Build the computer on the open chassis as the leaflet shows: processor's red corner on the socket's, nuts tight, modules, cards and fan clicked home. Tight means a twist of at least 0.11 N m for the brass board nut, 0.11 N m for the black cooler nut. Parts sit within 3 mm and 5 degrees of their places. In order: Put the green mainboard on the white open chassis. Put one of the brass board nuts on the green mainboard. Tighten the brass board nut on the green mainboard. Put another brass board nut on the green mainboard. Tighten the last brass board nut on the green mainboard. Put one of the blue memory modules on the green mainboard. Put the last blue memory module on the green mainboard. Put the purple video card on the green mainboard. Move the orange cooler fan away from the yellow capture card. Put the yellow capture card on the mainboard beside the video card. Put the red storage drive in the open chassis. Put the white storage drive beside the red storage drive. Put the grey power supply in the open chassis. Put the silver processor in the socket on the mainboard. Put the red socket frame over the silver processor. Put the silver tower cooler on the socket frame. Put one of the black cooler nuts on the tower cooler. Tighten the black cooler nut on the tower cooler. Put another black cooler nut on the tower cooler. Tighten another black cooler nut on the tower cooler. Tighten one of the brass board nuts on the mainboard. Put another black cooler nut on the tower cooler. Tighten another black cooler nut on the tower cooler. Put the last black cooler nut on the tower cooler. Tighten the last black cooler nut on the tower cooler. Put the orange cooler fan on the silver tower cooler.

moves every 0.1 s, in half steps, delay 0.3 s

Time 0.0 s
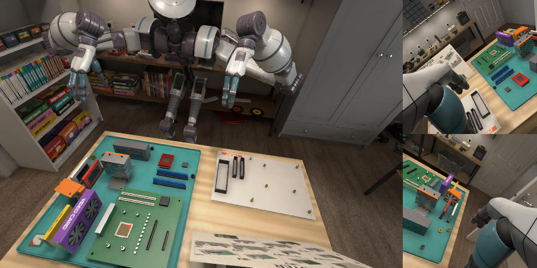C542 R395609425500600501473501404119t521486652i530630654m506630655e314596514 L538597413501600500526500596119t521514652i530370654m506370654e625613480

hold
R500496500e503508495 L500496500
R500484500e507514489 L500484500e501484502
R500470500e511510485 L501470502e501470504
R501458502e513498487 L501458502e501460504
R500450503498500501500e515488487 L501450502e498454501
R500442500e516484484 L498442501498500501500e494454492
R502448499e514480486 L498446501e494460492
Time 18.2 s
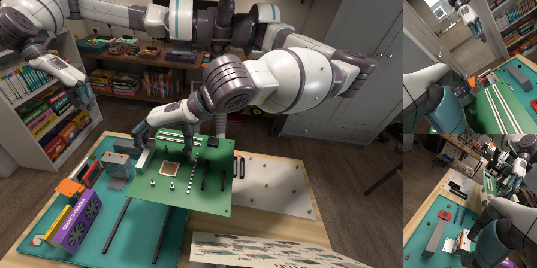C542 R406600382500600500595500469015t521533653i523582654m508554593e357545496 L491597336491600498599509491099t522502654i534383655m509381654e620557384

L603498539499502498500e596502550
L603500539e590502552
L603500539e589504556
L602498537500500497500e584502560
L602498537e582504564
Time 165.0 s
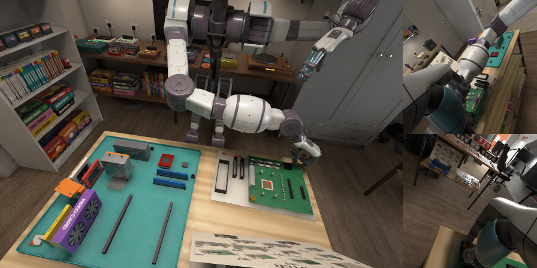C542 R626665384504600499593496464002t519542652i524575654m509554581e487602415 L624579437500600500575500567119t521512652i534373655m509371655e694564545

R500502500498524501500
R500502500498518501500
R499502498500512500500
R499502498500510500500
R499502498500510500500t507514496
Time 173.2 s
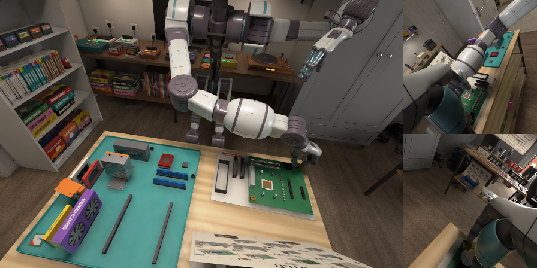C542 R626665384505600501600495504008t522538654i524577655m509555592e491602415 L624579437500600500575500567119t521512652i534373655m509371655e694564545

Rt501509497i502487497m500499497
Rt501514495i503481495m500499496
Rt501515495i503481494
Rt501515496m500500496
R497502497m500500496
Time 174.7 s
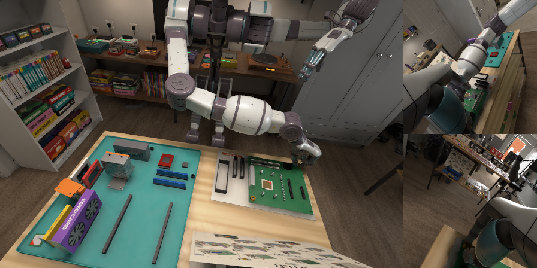C542 R626665384505600499598495479002t519541653i524574655m509554580e488600414 L624579437500600500575500567119t521512652i534373655m509371655e694564545

R496502495498510501500t507515496m500501499
R500500500500500500500
hold
hold
hold
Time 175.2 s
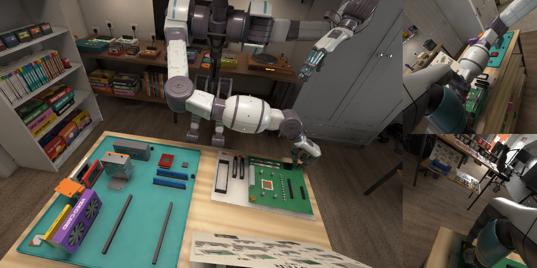C542 R626665384505600499594495466003t518541653i524574655m509556579e487604416 L624579437500600500575500567119t521512652i534373655m509371655e694564545

Rt508515496i502484495
hold
R497502497500510500500
R495502494498522501500
R495502494498530501500
R495502497498532501500
R497502500500530500500
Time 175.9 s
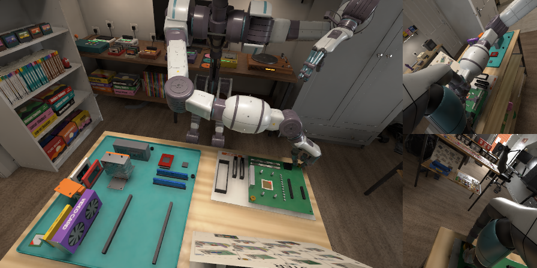C542 R626665384505600499594495465004t518541653i524574655m509556578e487604416 L624579437500600500575500567119t521512652i534373655m509371655e694564545

R501502504500528500500
R502502506500520500500e505506503
hold
hold
hold
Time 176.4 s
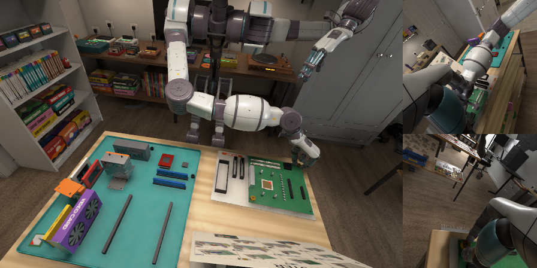C542 R625665383504600498581495442002t521543653i524574656m509556578e487608417 L624579436500600500575500567119t521512652i534373655m509371655e694564544

R500500500
hold
hold
hold
R500500500
hold
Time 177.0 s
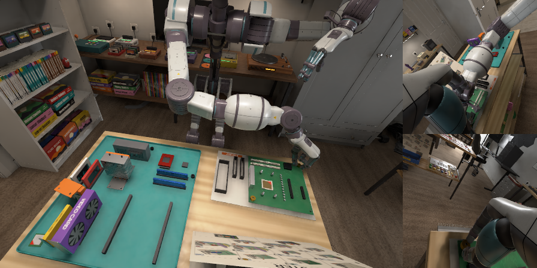C542 R625665383504600497579495439002t521542653i524574656m509556578e488607417 L624579437500600500575500567119t521512652i534373655m509371655e694564545

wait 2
Rt504511497i502487496
Rt502504499i501495499
Rt500499500i500501500
hold
Rt500499500i500501500
hold
Rt501497500i500502500
Rt501493500i499507499m500500502
Rt501490500i499508499m500496505
Rt500491500i499505499m500499507
Rt500493500m500498510
Ri500499500
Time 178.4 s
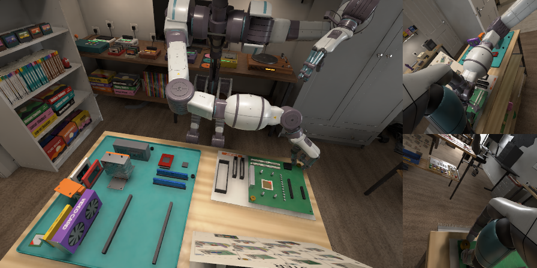C542 R625665383504600497579495439010t522537653i523579655m509556579e487607417 L624579437500600500575500567119t521512652i534373655m509371655e694564545

Rt499497500m499500506
R501500502500496500500
R502500506500488500500t499499501m500501502
R501498504500480500500t499500501m500501502
R500498500499474498500t499501501
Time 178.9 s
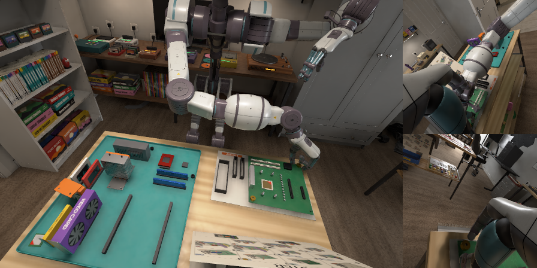C542 R625665383504600498579495439018t522530653i523582655m509553590e488607417 L624579437500600500575500567119t521512652i534373655m509371655e694564545

R502498499500472500500t499502500
R499500498500472500500t498502500
R500500497500470500500t497502500
R499502496500470500500t497501500
R499504496502470499500t495501500e503488495
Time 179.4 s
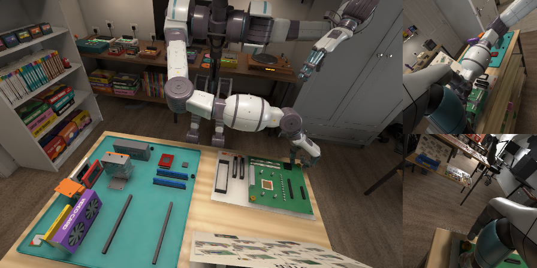C542 R626665384504600498590495457017t523531654i523582655m508555593e487605416 L624579437500600500575500567119t521512652i534373655m509371655e694564545

R498506494502472499500
R498506494500480500500t492502499
Rt490501499
Rt488501498
Rt487501498
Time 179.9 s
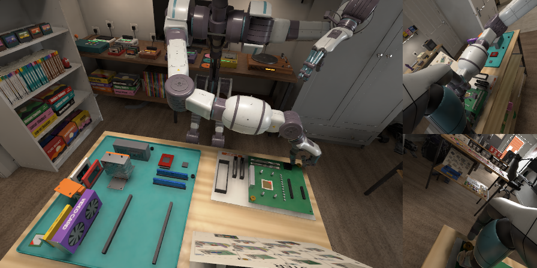C542 R626665384505600499598495481016t527532654i523582655m508555593e487602415 L624579437500600500575500567119t521512652i534373655m509371655e694564545

Rt489503499i500498500
Rt493505500i500495500
R497502490t494504500
Rt494506500i500495500
Rt499504500i500497500
Rt500504500i500499500
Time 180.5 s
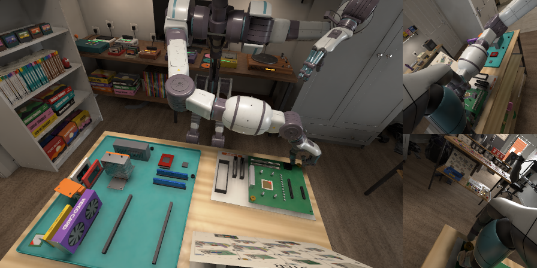C542 R626665384505600499598495482011t524535653i523579655m508555593e488602415 L624579437500600500575500567119t521512652i534373655m509371655e694564545

Rt500505500
Rt500505500
Rt500505500
Rt500502499i500496499
Rt501507498i502490498m500500498
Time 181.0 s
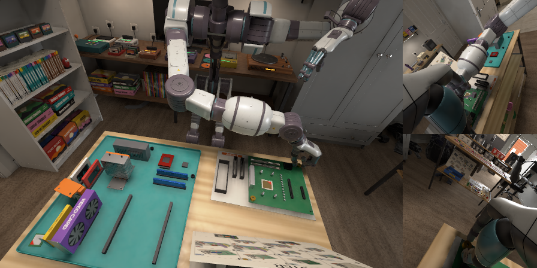C542 R626665383505600499598495483005t521541653i523578655m508555593e488602415 L624579437500600500575500567119t521512652i534373655m509371655e694564544

Rt501512496i502484496m500499496
Rt501515495i503483494
R500502497m500500496
R498502494t502516495i503484495m500500496
R498502494500510500500m500500496
R498502494500520500500m500500496
R499502496500524500500
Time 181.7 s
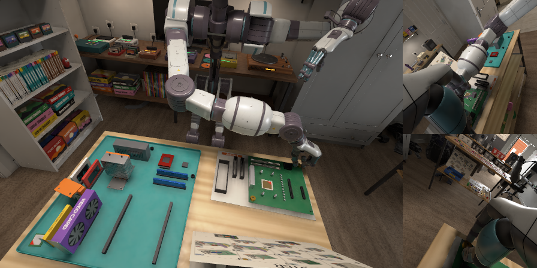C542 R626665383505600499598495483002t521543653i524576655m509554588e488602415 L624579437500600500575500567119t521512652i534373655m509371655e694564545

R497502497499524498500m500500496
R497502497499524498500
R500502500500524500500m500500496e500502500
R503500503500524500500
R503500503498524501500
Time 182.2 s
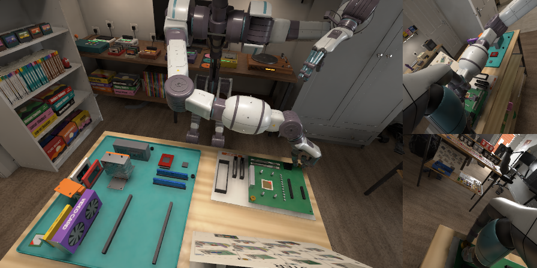C542 R625665382505600499594495467001t522543653i525575655m509554583e486603415 L624579437500600500575500567119t521512652i534373655m509371655e694564545

R503500503498524501500m500502499
R503500503500524500500
R503500503500524500500
R503500503500524500500
R503500503500524500500t506513496
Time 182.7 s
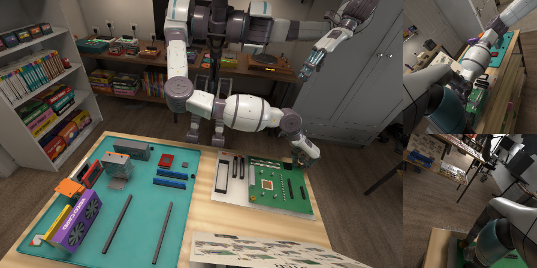C542 R625666382504600498585495447000t520545652i525573655m509555579e487605416 L624579437500600500575500567119t521512652i534373655m509371655e694564544

R503500503498524501500e512506505
R503500503498524501500
R504500502500522500500
R505500503500522500500
R507500505498524501500
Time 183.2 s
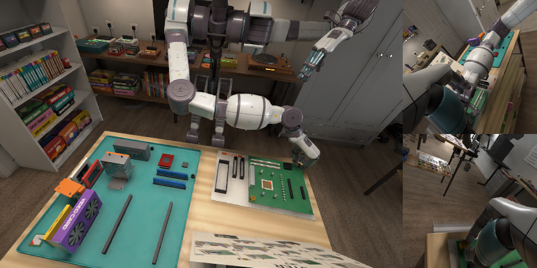C542 R625666382504600497570495429000t518545652i525573655m509556579e489608417 L624579437500600500575500567119t521512652i534373655m509371655e694564544

R508500506498524501500t507513496i501491497
R508500506500524500500i501492497
R508500506499524498500e524504506
R508500506499522498500
R502500499500496500500t504512497i501491497
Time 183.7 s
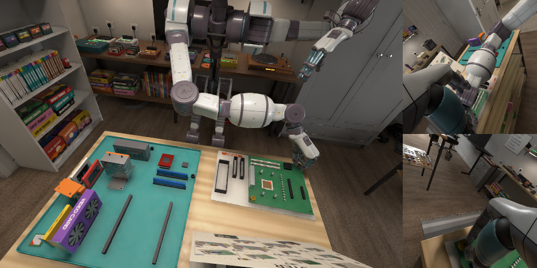C542 R624666382502600496551495414000t519546652i525569653m509556579e494611420 L624579437500600500575500567119t521512652i534373655m509371655e694564544

hold
hold
Rt504508498i501493498
Ri501492497
R505498506
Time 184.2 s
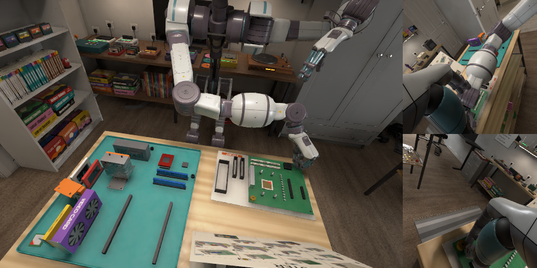C542 R623666381502600496546495411000t519551651i525566652m509556579e494611420 L624579437500600500575500567119t521512652i534373655m509371655e694564545

R505488506t503495502i499507502m500498514
R507476505t503499502
R505472503
R501478502t502502501
R500488500t501502499i500496499
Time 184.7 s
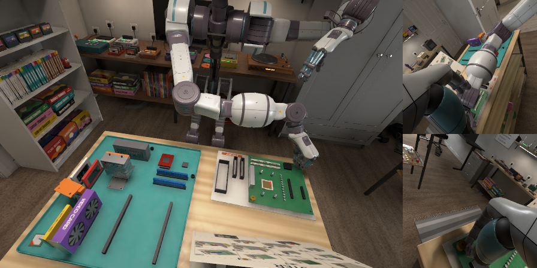C542 R623665381502600496546495411000t518552651i525566653m509555581e494611419 L624579437500600500575500567119t521512652i534373655m509371655e694564545

Rt501499500i500501500
Rt500501500i500497500
Ri500497501
R500500500
R497500497i501495500
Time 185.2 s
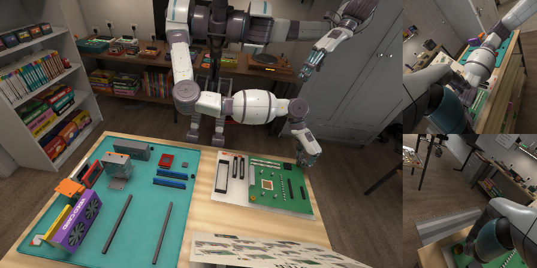C542 R624660382503600496547495412000t521551652i524571654m509554593e494609419 L624579437500600500575500567119t521512652i534373655m509371655e694564545

R495500497t500505499i501494498
R495500497t501511497i502488496m500500497
R499500498t501509497i501491497m500499496
Rt501504499i501496499
Rt501503499i501497499m500500496
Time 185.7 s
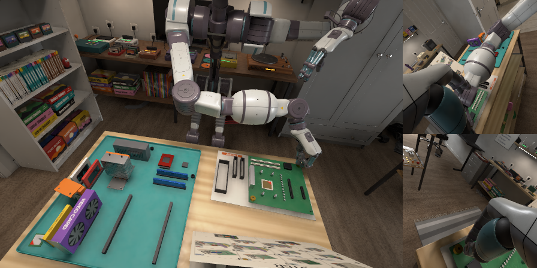C542 R624660381503600496547495412000t521551653i525568656m509554593e494609419 L624579437500600500575500567119t521512652i534373655m509371655e694564545

Rt501502499i501498499m500500497
Rt500496500i500503500m500501500
Rt500487500i499511500m500500504
Rt500483500i498514500m500500506
Rm500500505
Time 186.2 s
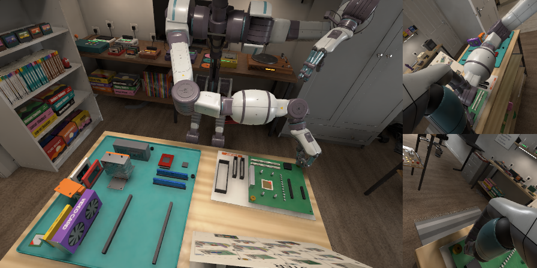C542 R623660381503600496547495412000t521551653i525568655m509554587e493609419 L624579437500600500575500567119t521512652i534373655m509371655e694564545

Rt500492500
hold
hold
hold
R500500500500494500500
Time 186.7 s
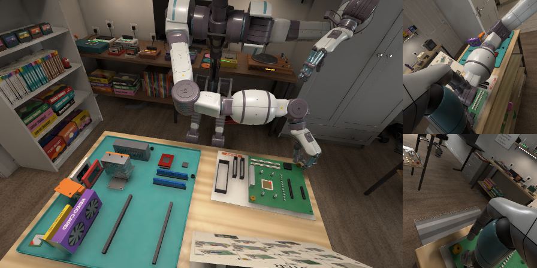C542 R623660381503600496547495412013t521535653i523582655m509554593e493609419 L624579437500600500575500567119t521512652i534373655m509371655e694564545

R500500500500488500500
R500500500500484500500
R501500502500482500500
R501500502500482500500
R501500502500482500500
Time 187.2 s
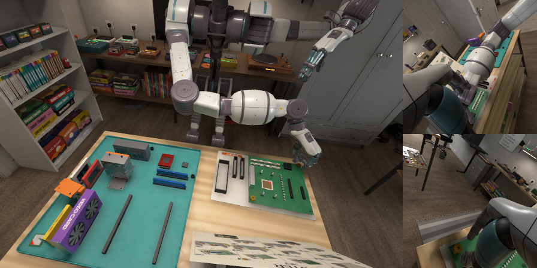C542 R624660381503600496552495415014t521534653i523582655m509554593e493609418 L624579437500600500575500567119t521512652i534373655m509371655e694564545

R500500500500480500500
R500498500502480499500
R502498499502482499500e489486493
R503500500500482500500
R501500502501482502500
